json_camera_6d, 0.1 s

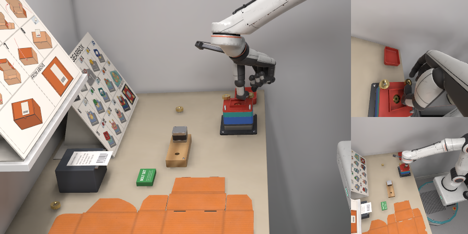R 242 -70 1873, 12 88 46, 62 -43 65, 14, tips 24 42 154, 24 92 156, 9 62 104, -14 59 91, -31 57 80. Base. Camera 1677, -9 -89 -44
{"arm": {"position": [0.242, -0.070, 1.873], "rotation": [-0.774, -0.208, 0.598, 0.621, -0.432, 0.654], "gripper": 0.014, "thumb": [0.024, 0.042, 0.154], "index": [0.024, 0.092, 0.156], "middle": [0.009, 0.062, 0.104], "ring": [-0.014, 0.059, 0.091], "little": [-0.031, 0.057, 0.080]}, "base": [0.000, 0.000, 0.000]}

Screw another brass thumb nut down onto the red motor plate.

{"arm": {"position": [0.242, -0.070, 1.873], "rotation": [-0.967, -0.027, 0.255, 0.235, -0.489, 0.840], "gripper": 0.014, "thumb": [0.024, 0.042, 0.154], "index": [0.024, 0.091, 0.156], "middle": [0.009, 0.062, 0.105], "ring": [-0.014, 0.058, 0.093], "little": [-0.030, 0.057, 0.082]}, "base": [0.000, 0.000, 0.000]}
